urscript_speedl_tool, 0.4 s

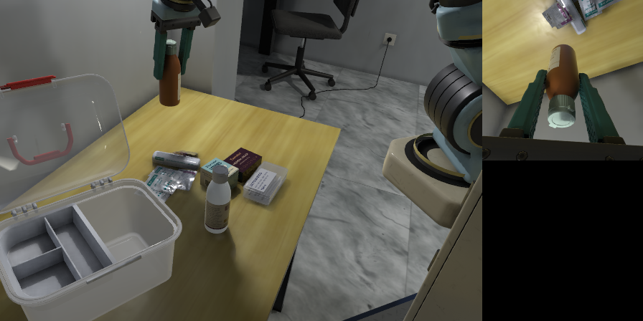R -108 326 761, -13 98 16, -77 0 -63, 40. Camera 1241, 5 57 82, 100 -9 0

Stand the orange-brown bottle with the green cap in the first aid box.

speedl(in_tool([0.183, 0.135, -0.076, 0.00, 0.00, 0.00]), a=5)
rq_move(252)
